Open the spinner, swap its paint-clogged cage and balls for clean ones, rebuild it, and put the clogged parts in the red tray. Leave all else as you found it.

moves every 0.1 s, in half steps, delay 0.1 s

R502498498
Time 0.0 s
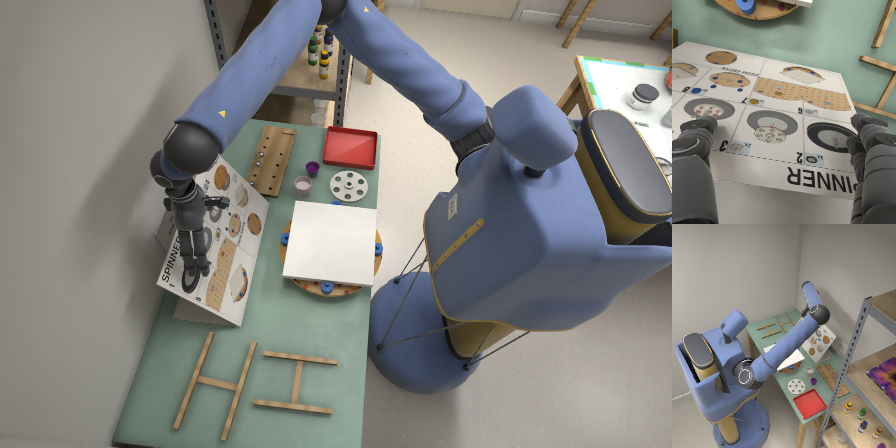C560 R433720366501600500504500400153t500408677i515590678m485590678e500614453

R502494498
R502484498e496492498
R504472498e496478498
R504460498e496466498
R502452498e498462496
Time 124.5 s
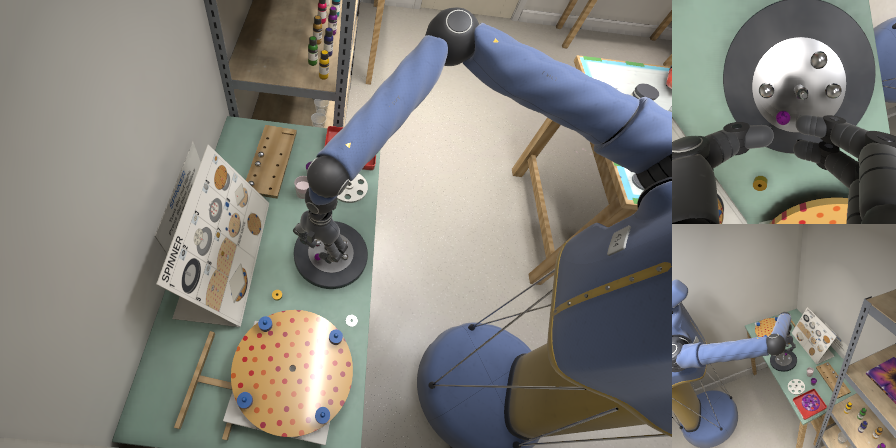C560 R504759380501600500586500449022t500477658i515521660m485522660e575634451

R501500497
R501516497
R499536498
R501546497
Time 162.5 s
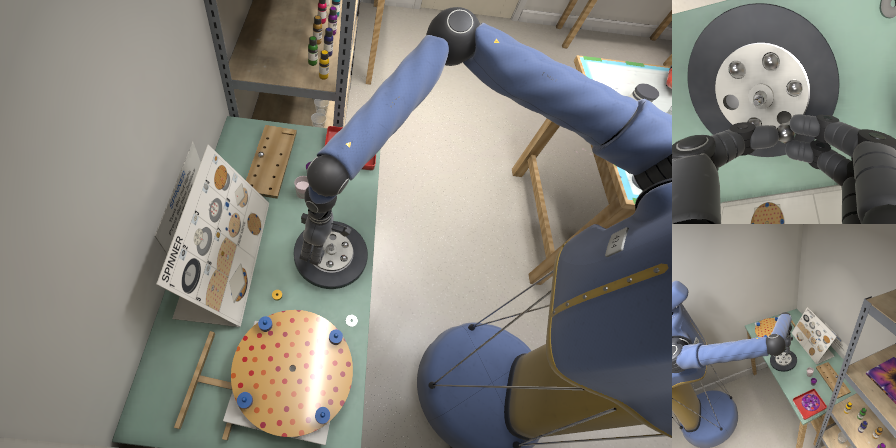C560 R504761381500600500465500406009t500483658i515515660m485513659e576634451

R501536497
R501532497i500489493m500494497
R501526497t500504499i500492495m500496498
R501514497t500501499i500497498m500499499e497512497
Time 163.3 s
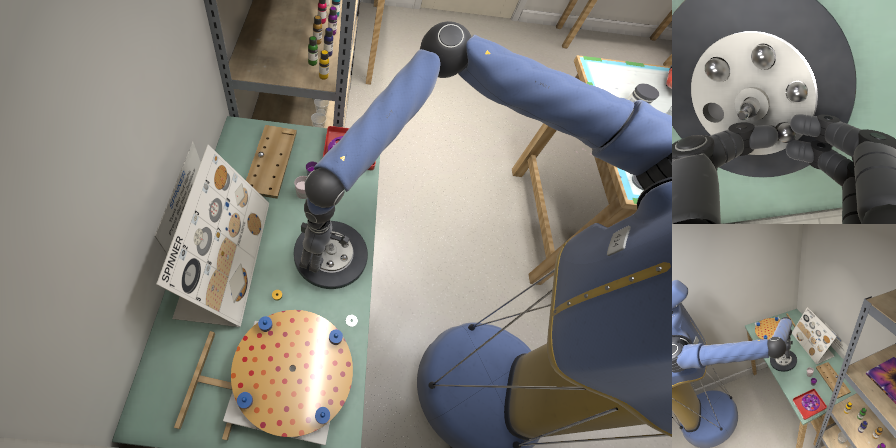C560 R503771381501600500465501406011t500482658i515516660m485514659e574641450

hold
Rt500497500
R501498497t500498500
Ri500501500
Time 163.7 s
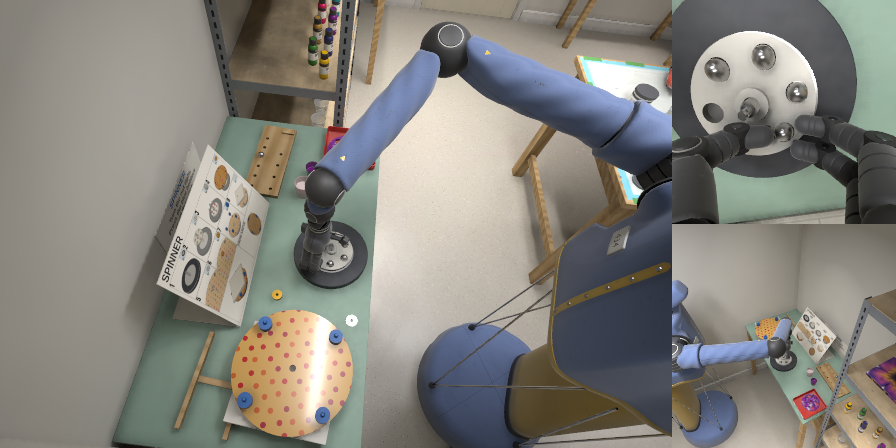C560 R503771381500600500465500406020t500477658i515521660m485518659e574641450

hold
Rt500500501
Rt500501500
Rt500501500
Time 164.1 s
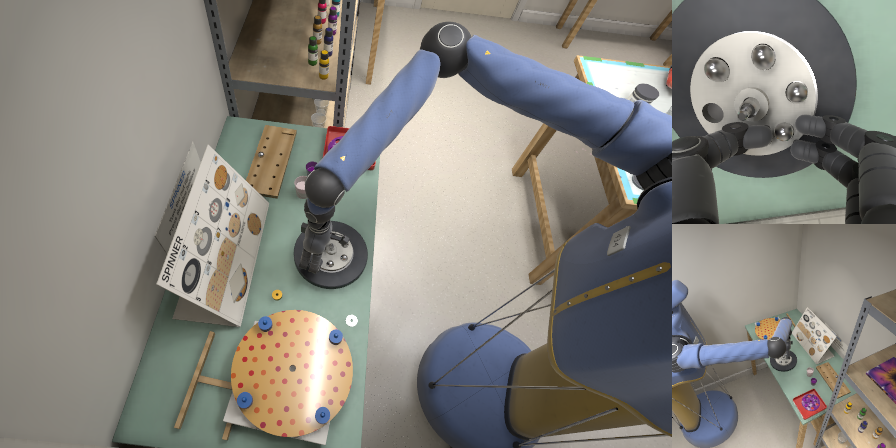C560 R503771381500600500465500406021t500476658i515521660m485519660e574641450

hold
hold
hold
R502472499
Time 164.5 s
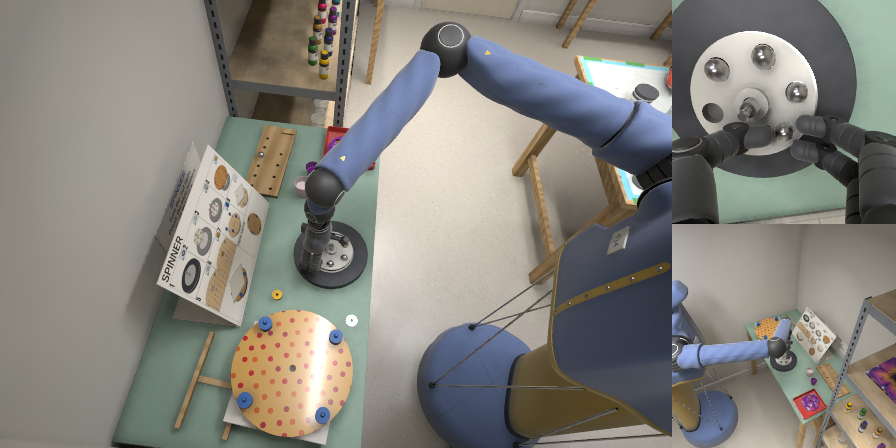C560 R503771381500600500465500406021t500477658i515521660m485519660e574641450

R498448505t500499500i500501500m500503500
R485438529499502503500t500500501e516460517
R471448557502502504500e518468520
R459462580502500505500e521478526
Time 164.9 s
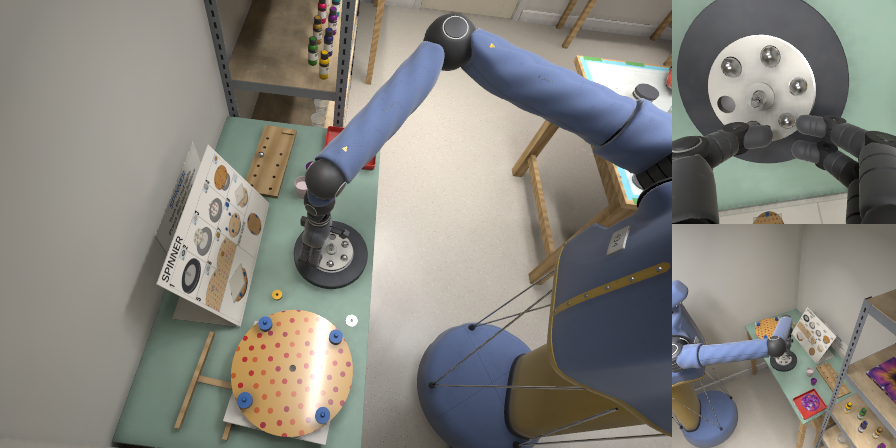C560 R502764384500600500464500407022t500477658i515522660m485520660e576636453

R452476592503500507500
R450488598503500507500
R453490599503500507500
R451492599504500509500
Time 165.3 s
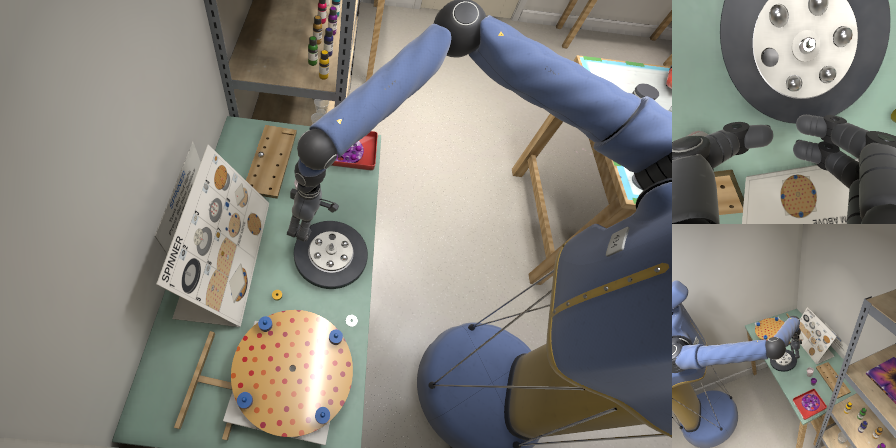C560 R492758402495600501464500407023t500477659i515522660m485521660e580632458

R450492598504500509500e508502514
R451496599506500508500e507502510
R452496598506500508500e504510509
R452498597504500509500e505516511
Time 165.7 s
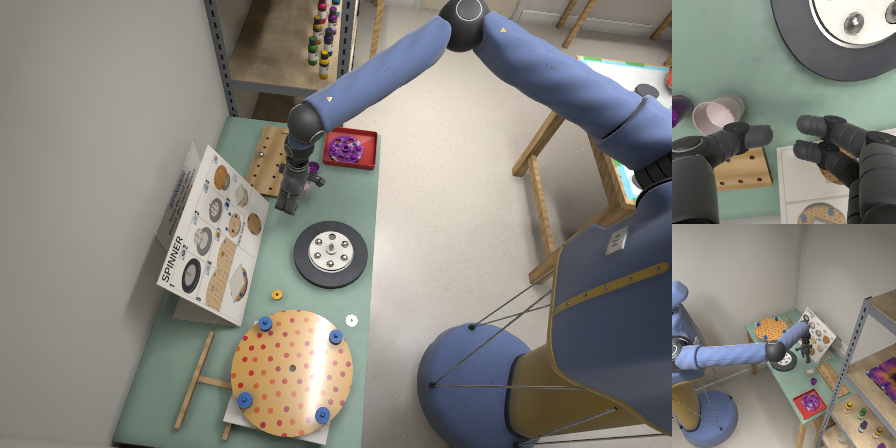C560 R482757424490599504464500407023t500477659i515522660m485521660e583632462

R452500597504500509500e501520506
R450502598504500509500e496522500
R452504597504500509500e491524495
R452506597504500509500
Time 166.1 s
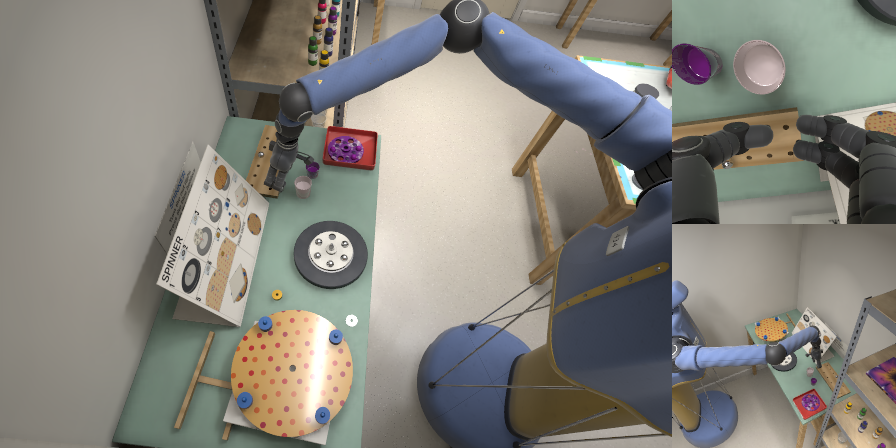C560 R471758445485599506464500407023t500477659i515522660m485521660e584634464

R451506595504500509500
R452510597506500508500
R456514591506500508500
R463514574504500509500
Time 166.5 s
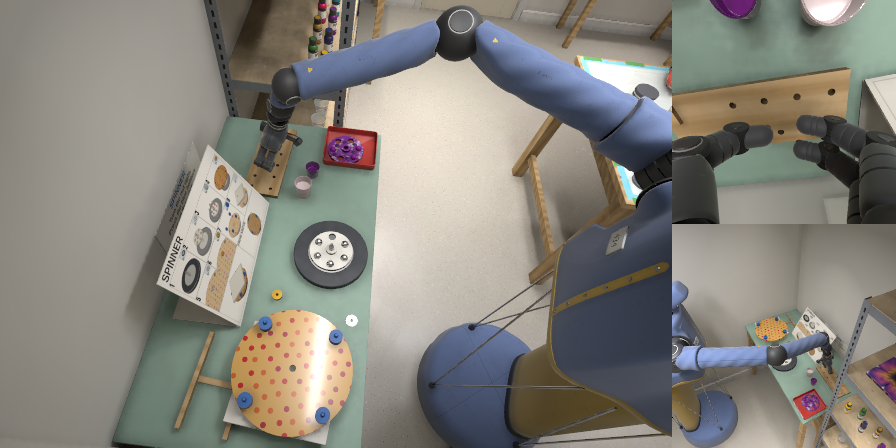C560 R459761468480598508465500407023t500477659i515522660m485521660e581642462

R472510554
R486504528
hold
hold
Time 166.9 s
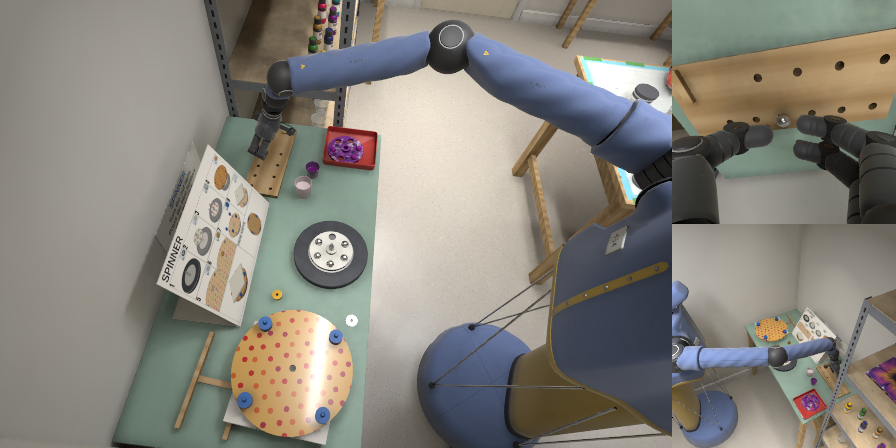C560 R454763479477597509465500406023t500477659i515522660m485521660e579646460

hold
R497516497
R491532500
R491544500e479560468
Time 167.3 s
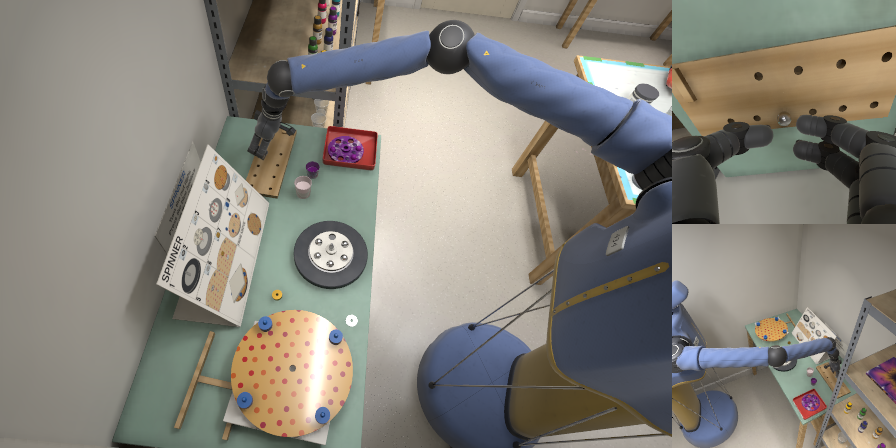C560 R453764479476597509464500407023t500477659i515522660m485521660e579647460

R492538501e482558471
R494534501
R494526501
R499514498
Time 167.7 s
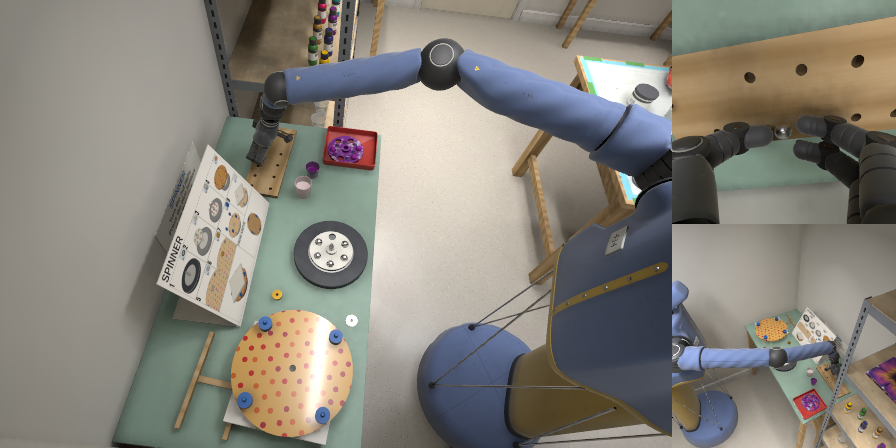C560 R451773479477597509465500406023t500477659i515522660m485521660e576656455

hold
Rt500501500i500497501m500496501
R502498499i500496501
Rm500495500
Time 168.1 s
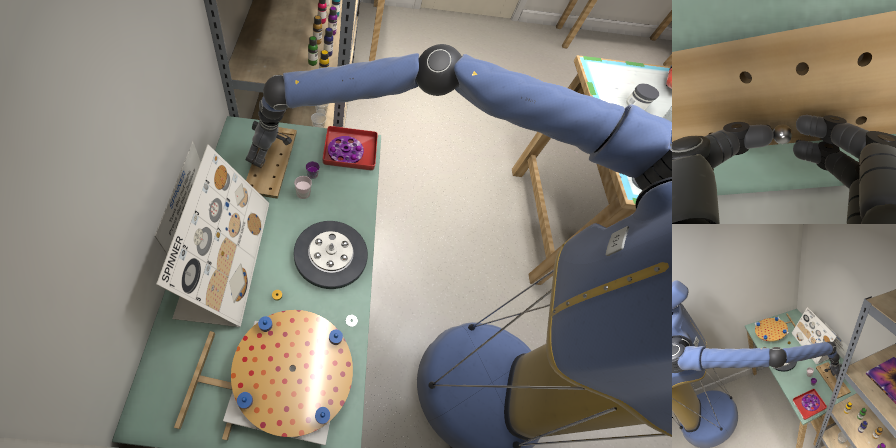C560 R450775479477597509465500407022t500477659i515521659m485521660e575658454

Ri500496501m500495500
Ri500496501m500495500
Ri500496501m500496500
Rt500501499i500501500m500500499
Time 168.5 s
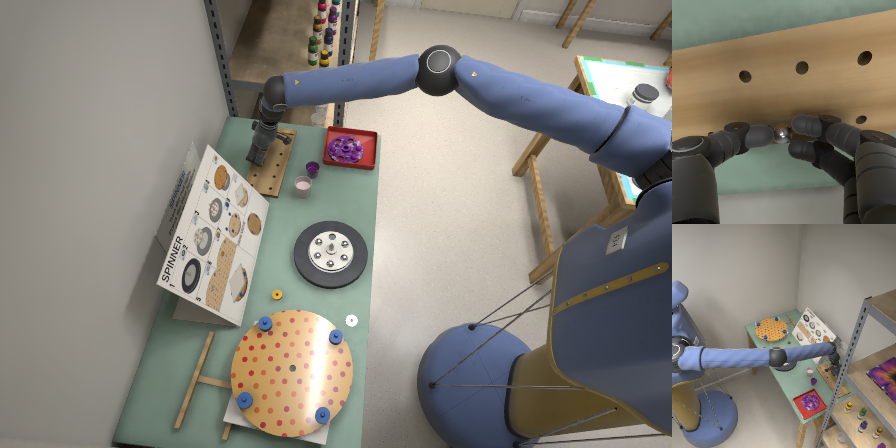C560 R450775480477597509464500407016t500478659i515516660m485515660e575658454

Rt500504498i500500499m500499498
Rt500507496i500498498m500497497
Rt500508496i500495498m500495497
hold
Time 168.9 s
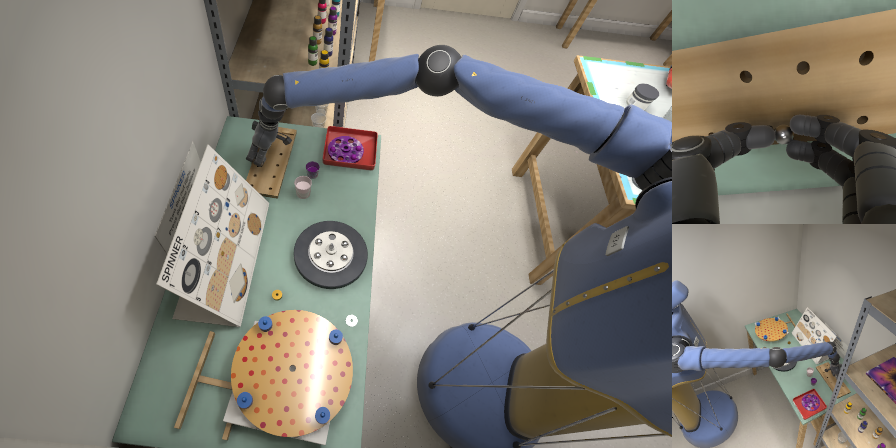C560 R450775480477597509464500407012t500480658i515515659m485514659e575658454

R505490496t500506498i500495498m500493497
R506482495m500492497
R509472496
R511464495t500504500i500497499m500494498
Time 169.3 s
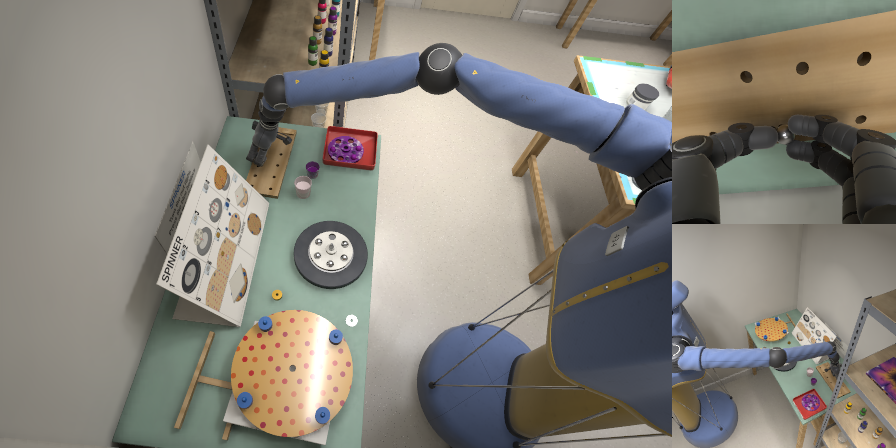C560 R450774479476597509465500407009t500482657i515513659m485514660e576657455

R513458494m500494497
R512458492
R511458495t500504498i500496498m500493496
R511466495t500505498i500495498
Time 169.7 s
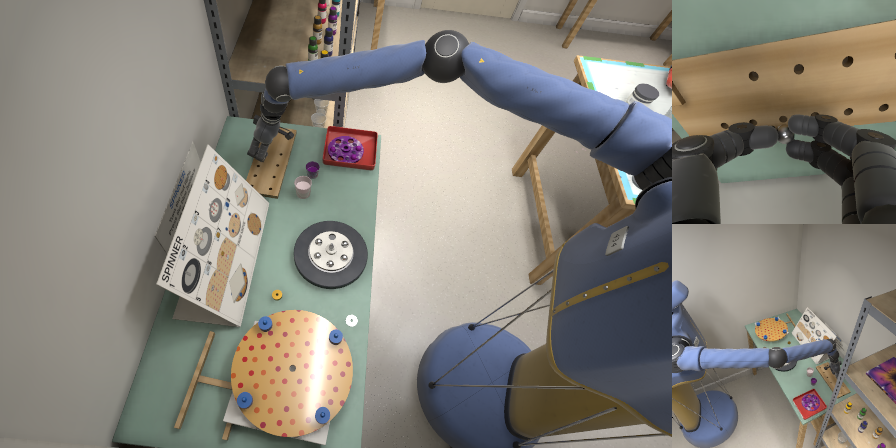C560 R452767479476597509465500407009t500482658i515514659m485513660e579651459

R508478494t500506497i500494497m500492495
hold
Rt500507497i500493496m500490495
hold
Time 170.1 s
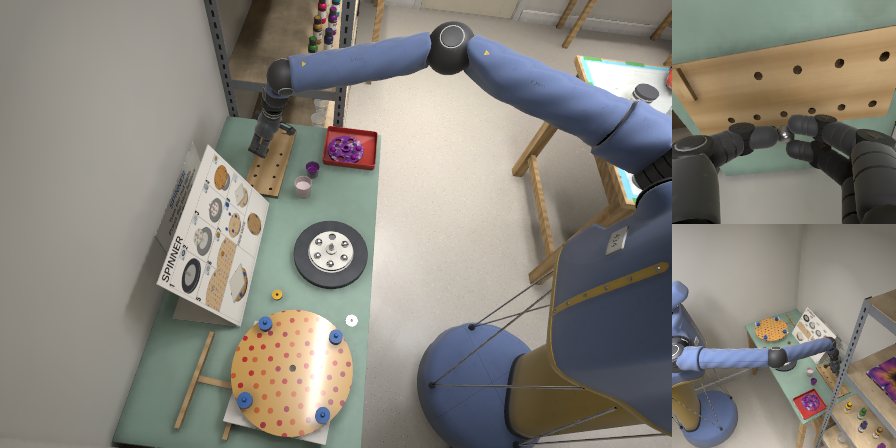C560 R454762478476597509465500407008t500482658i515513659m485513660e580647461

R504494494500498500500
R518488476503480501500
R535484456503460503500
R552478437506440504500e547452555
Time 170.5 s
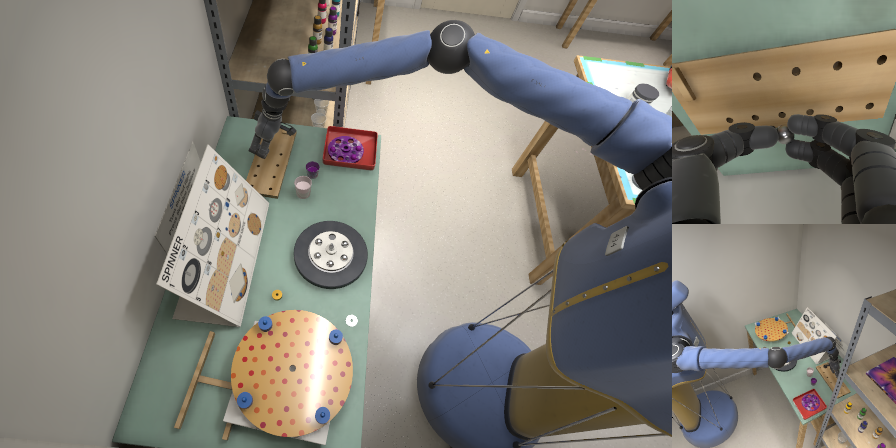C560 R454762476476597509470501405008t500482658i515513659m485513661e582646463

R562476423506428504500e547448551
R567480415507422501500e542452540
R567486415506420499500e535474534
R564488414508420499500e531486530
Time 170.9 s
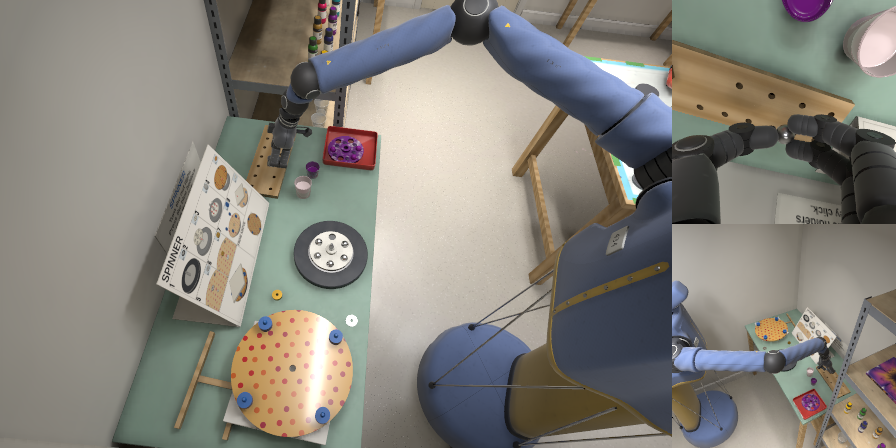C560 R466758462471596501517506402008t500482658i515513659m485513661e593634475

R564488414508420499500
R564492414510420498500e515478509
R564492414511418495500e506492504
R563494412511420495500e497486493
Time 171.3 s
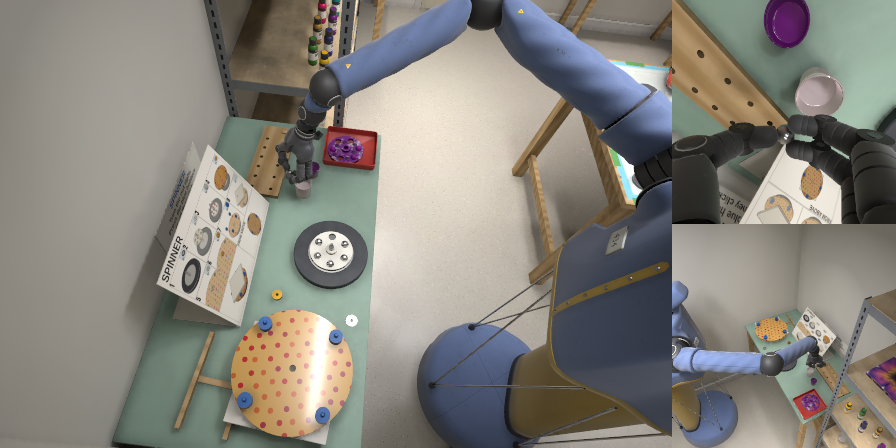C560 R480756444473596492568512427008t500482658i515513659m485513661e599628480

R561496413511422495500t500506498m500490494e491478484
R563496412513420494500e485488481
R563498412514420492500e476488471
R564502414516422491500
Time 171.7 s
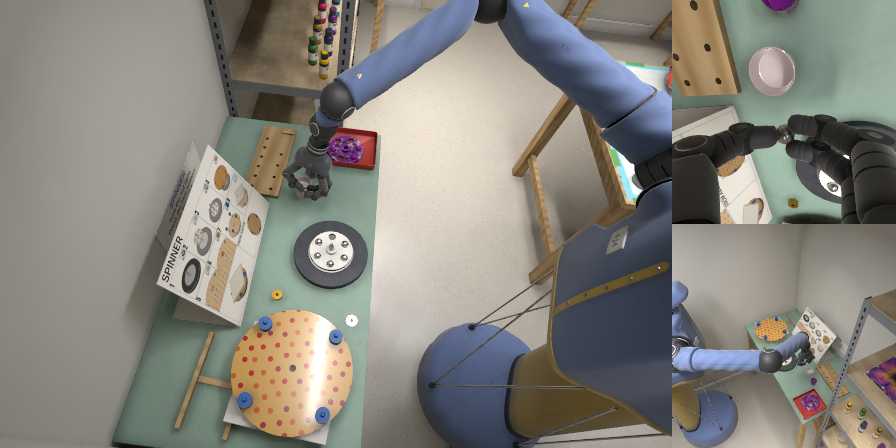C560 R493756426482598488596515478008t500482658i515513659m485513660e599623478

R563502412517422490500e460482450
R562506410517422490500e457494449
R560512414517426490500
R551510428514438492500
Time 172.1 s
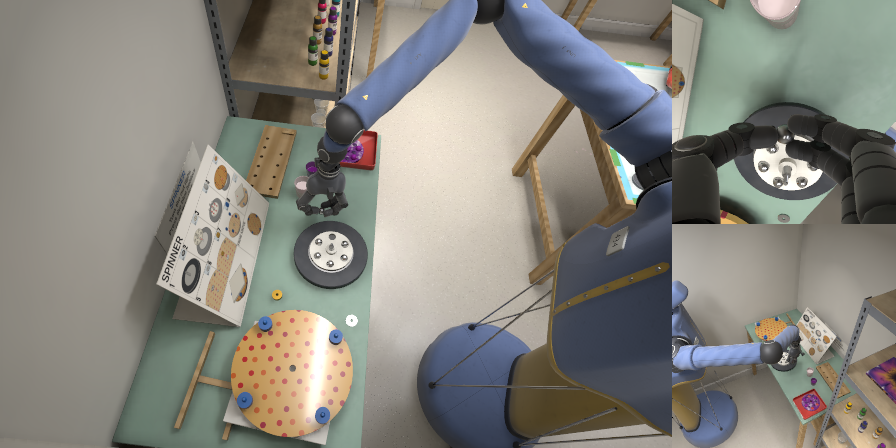C560 R506757409494600493593508535008t500482658i515513659m485513660e592619469

R539508445510452493500
R523504470506474495500
Rt500505499m500491494
Rt500503500i500495497m500492495
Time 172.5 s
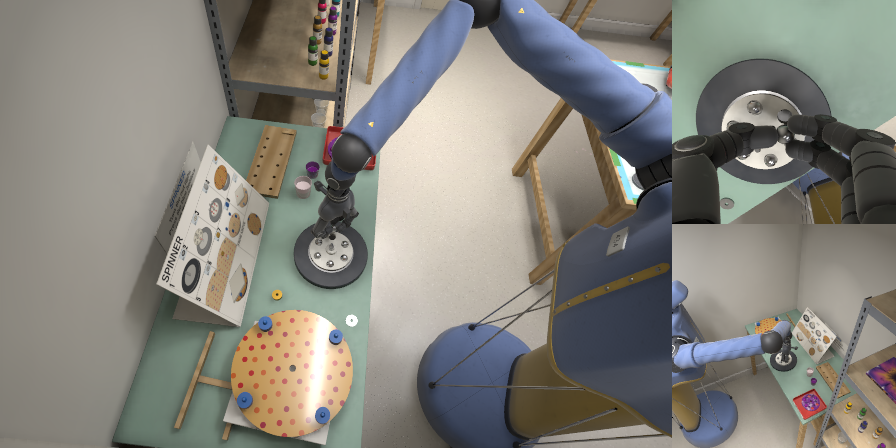C560 R515759398499600500575500566008t500482658i515513659m485513660e585615459

hold
R501500497500500500500
R501516497t500504499
R501534497
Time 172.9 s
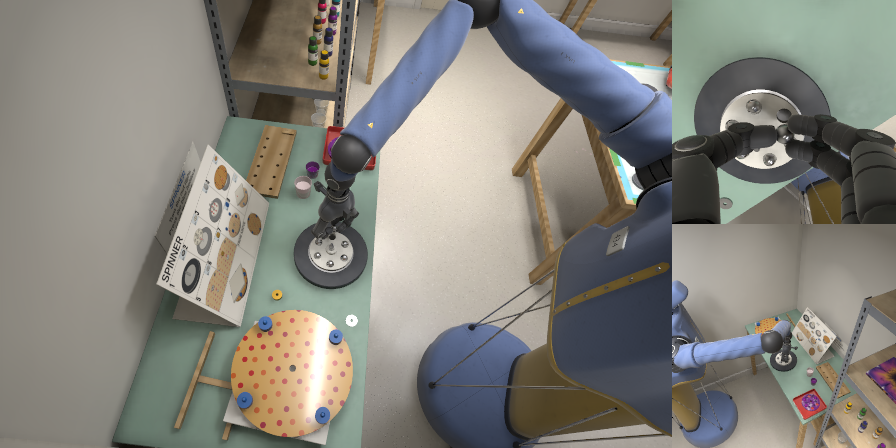C560 R515760398500600500575500566009t500482659i515513659m485513660e585615459

R501540497
R499536498
R500530500
R502526499t500503499i500496498m500494496
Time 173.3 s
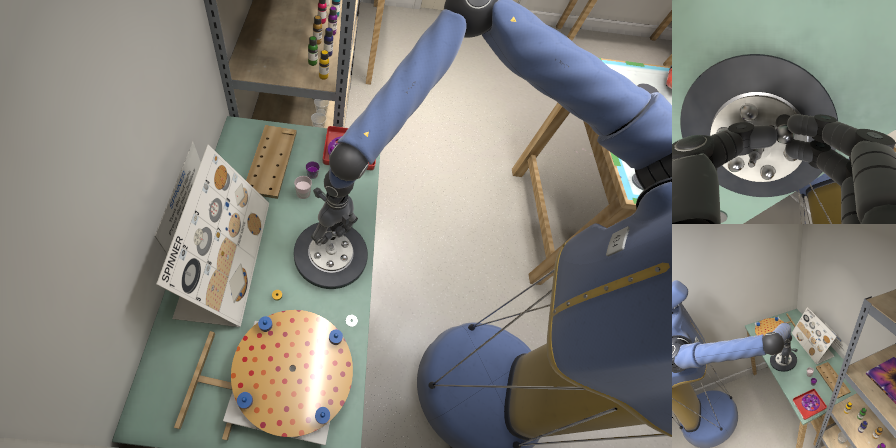C560 R515767398500600500575500566009t500482659i515513659m485513660e583621458

R504516498t500501500i500499500m500498499
Rt500499500i500501500m500501500
Rt500498500i500502500m500502500
Rt500496500i500504500m500504500
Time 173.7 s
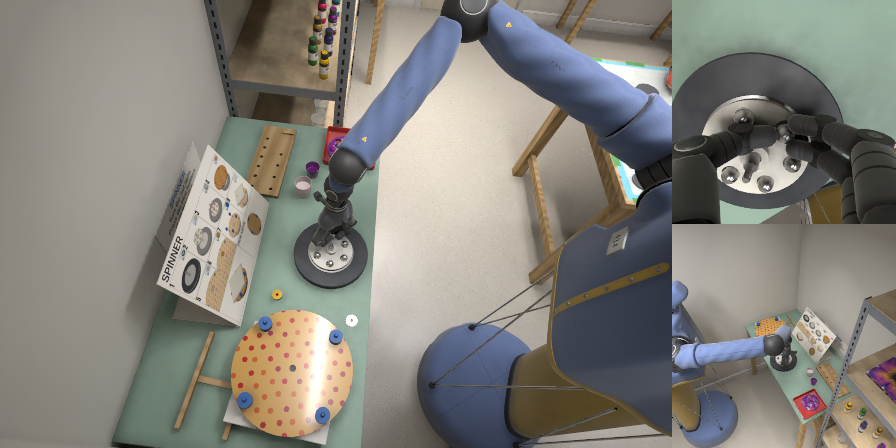C560 R515771398500600500575500566010t500481659i515513660m485513661e582623458

Rt500495500i500505500m500505500
Rt500495500i500506500m500507500
R501498497t500496500
Rm500505500
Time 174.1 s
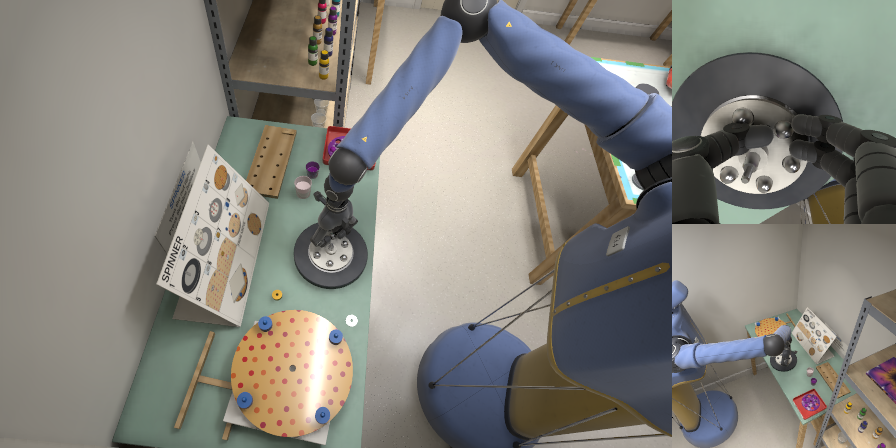C560 R515771398500600500575500566019t500476659i515518660m485518660e582624458

Rt500499500m500502500
hold
hold
Rt500501500
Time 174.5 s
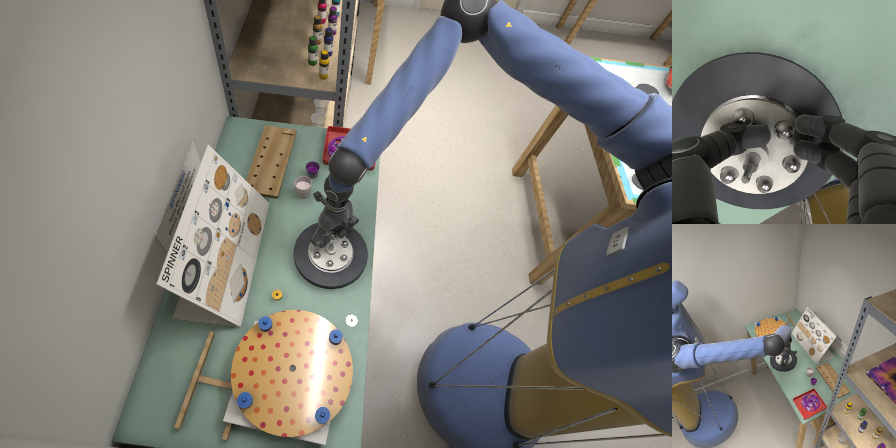C560 R515771398500600500575500566025t500474658i515521660m485522660e582624458

Rm500499500
hold
Rt500501500
R501486497
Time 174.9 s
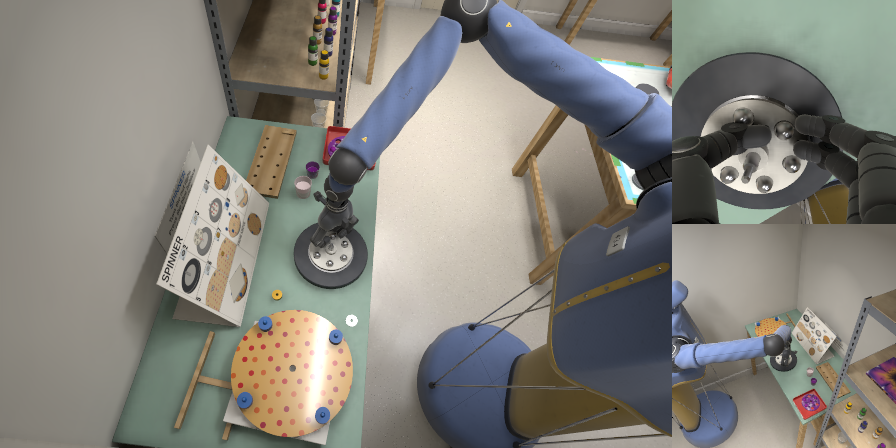C560 R515771398500600500575500566023t500475658i515521660m485521660e582624458

R501466497e505478498
R501450497t500502500
R501450497
R499462498
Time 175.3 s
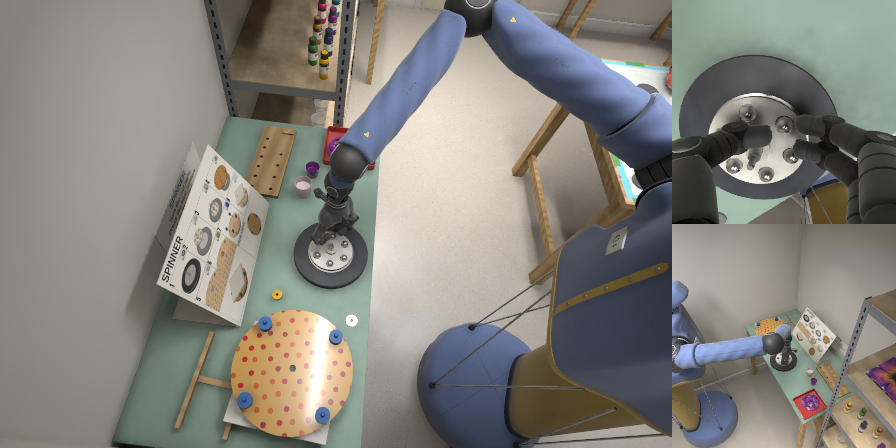C560 R515766398500600500575500566022t500476658i515521660m485521660e584619458

hold
hold
R501498497
Rt500496504i500504503m500504503
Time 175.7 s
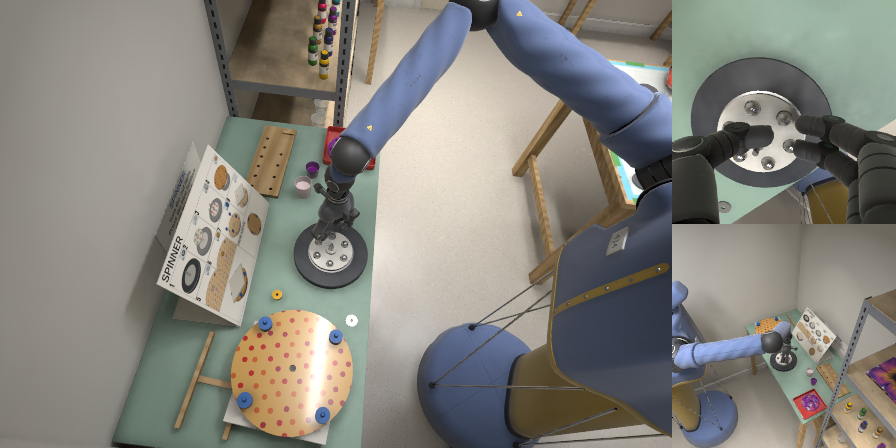C560 R515762398500600500575500566021t500478658i515521660m485521660e585616458

Rt500482514i500520514m500519514
Rt500456521i500545520m500545520
Rt500443516i500560515m500560515
R501498497t500452506i500546506m500546506
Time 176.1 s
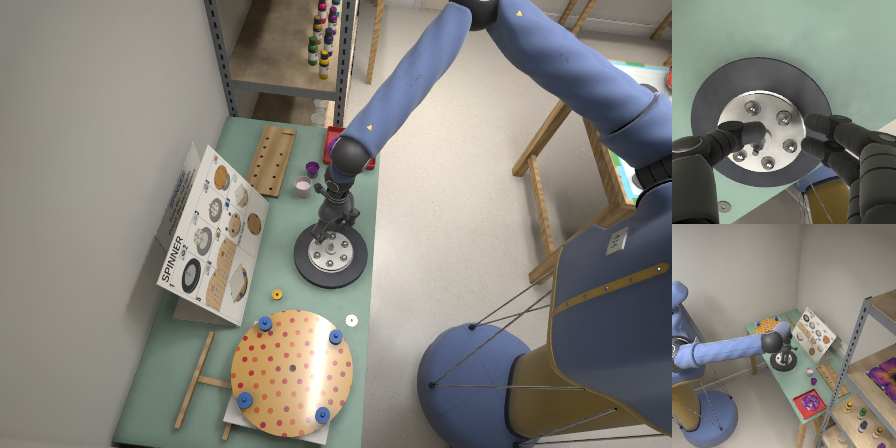C560 R515761398500600500575500566077t500450677i515550678m485549678e585616458

hold
Rt500486496i500512497m500512497
Ri500507498
Rt500497498i500503498m500504498
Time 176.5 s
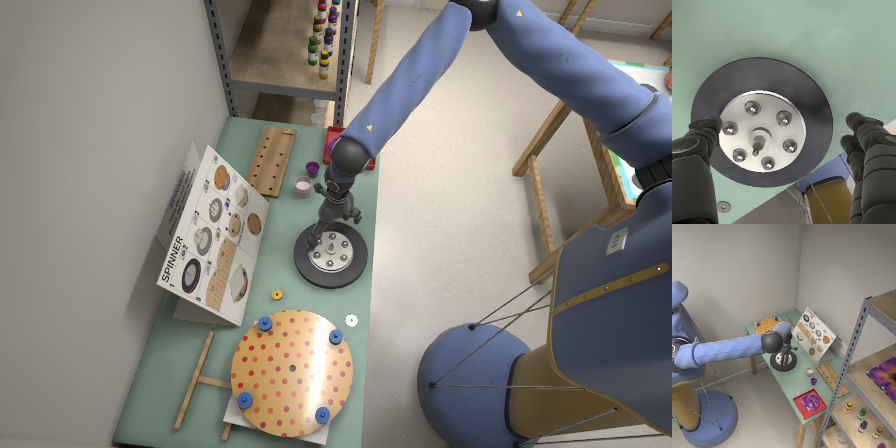C560 R515762398500600500575500566151t500412678i515585680m485585680e585616458

R501494493t500508499i500491499m500492499
R500490487498498501500t500514500i500488500m500489500
R500484480497496503500t500513500i500488500m500489500
R500478476495496504500t500509500i500488500m500489500
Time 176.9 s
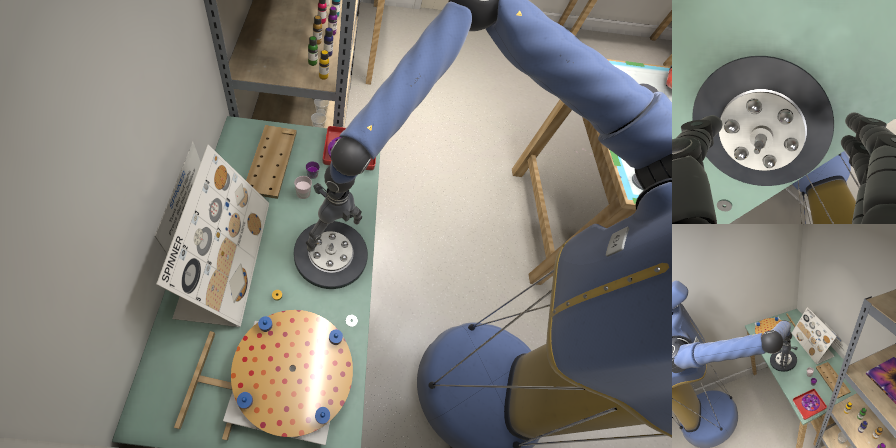C560 R515761397500600499575501566142t500417677i515581678m485581679e585616458

R499474470494494505500t500506500i500488500m500489500
R497474464492494506500t500505500i500488500m500489500
R497476460490494507500t500506500i500488500m500489500
R497476455490492507500t500507500i500488500m500489500
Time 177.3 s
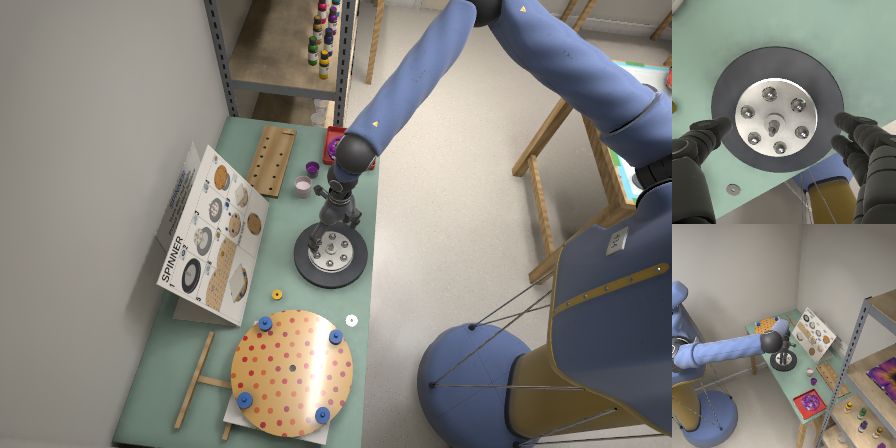C560 R514756391496600495572506569118t500427677i515567678m485569678e586614460

R497478455491492509500t500507500i500488500m500489500
R496482453491492509500t500508500i500488500m500489500e503502507
R497484451488492508500t500509500i500488500m500489500e504504509
R499486450488490508500t500509500i500488500m500489500
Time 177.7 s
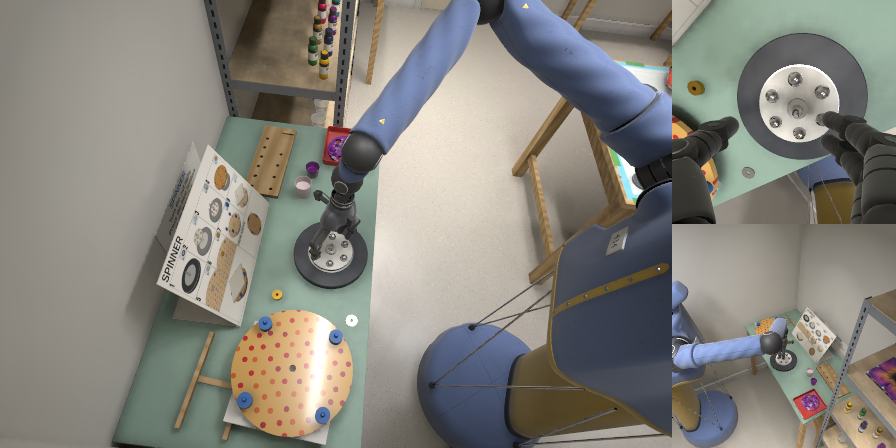C560 R513752382491599488568515572097t500435677i515553678m485556678e587614461

R497488451488490508500t500509500i500488500m500488500
R497490449489492509500t500509500i500490500m500488500
R497492449489492509500t500509500i500495500m500489500
R497494451488492508500t500511500i500496500m500494500
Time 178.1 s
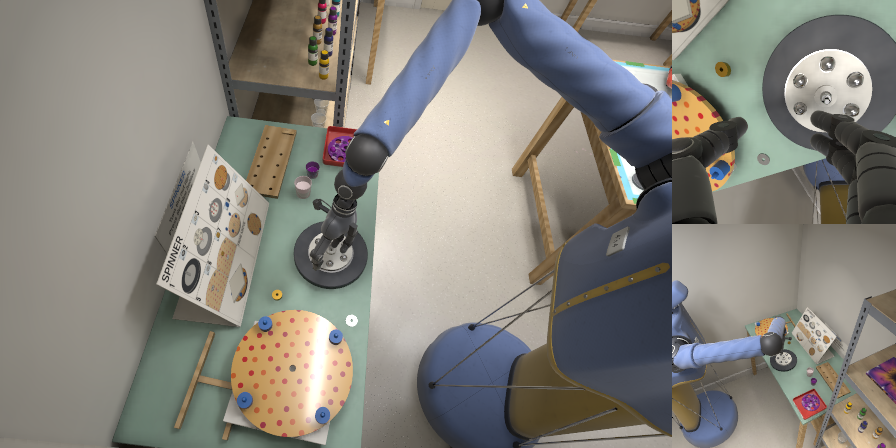C560 R512750371486597479562525575073t500446677i515539678m485543678e587615462

R496496452488492508500t500512500m500496500
R497498449489490509500t500507500i500499500
R497500449489490509500t500503499i500496499m500496499
R497502449489492509500t500504500i500499500m500499500e495524502
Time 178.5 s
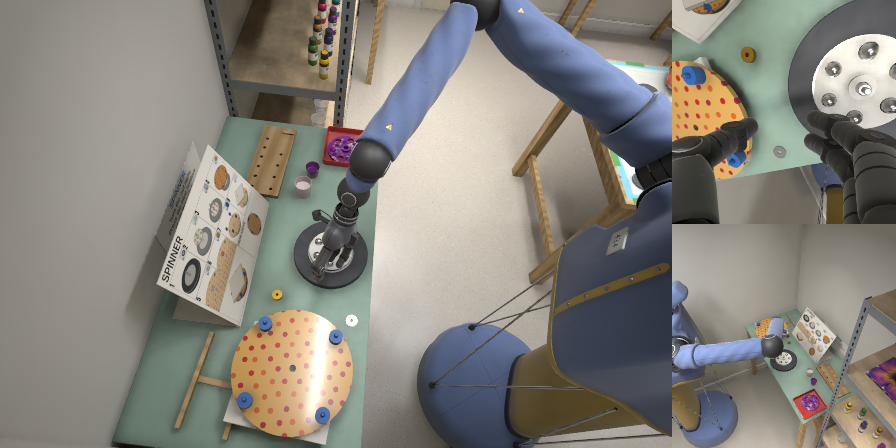C560 R511750361483594471555534576055t500458677i515536678m485536679e587619463

R497504451488492508500t500505499i500497499m500497499e495524504
R497506451488490508500t500510498i500494499m500494499
R497508451489492509500t500502500i500499500m500499500
R497512451489492509500i500503501m500503501
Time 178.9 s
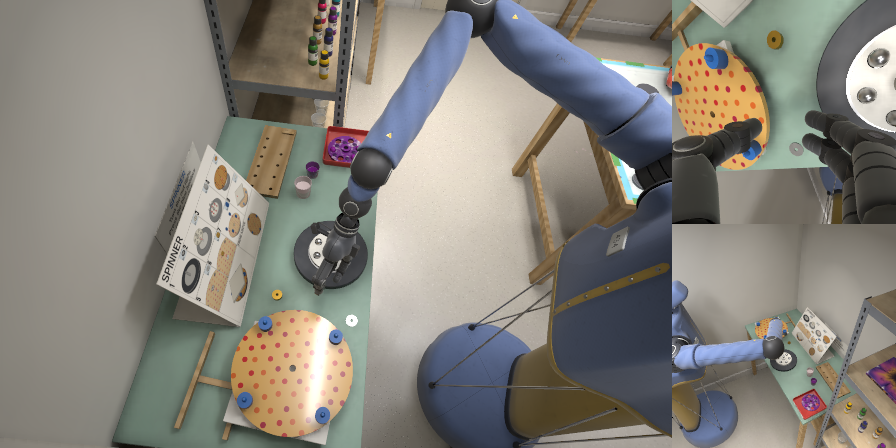C560 R510751351480590462548543577047t500464676i515533677m485533678e585624463

R498514452489492509500m500505501
R496516458490492507500m500503500
R499518463492494506500i500501500
R498518468494494505500
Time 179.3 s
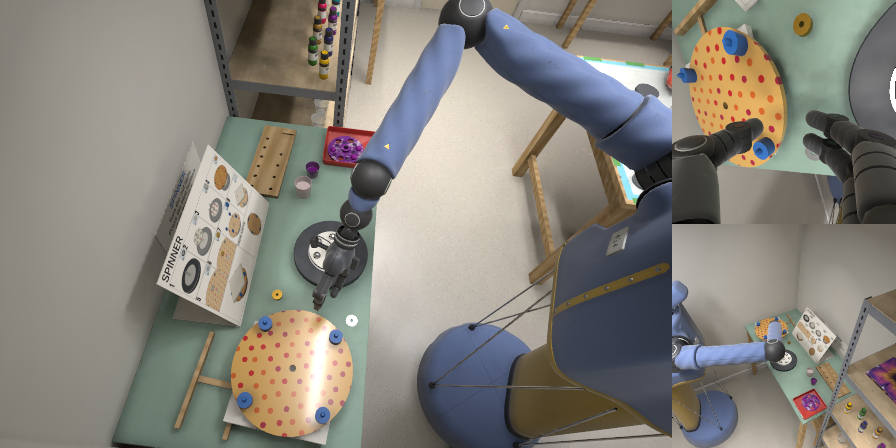C560 R509754341477586454541551576049t500464677i515535678m485535678e583631462

R500514476494496505500
R499510483495498504500
R499506489
hold
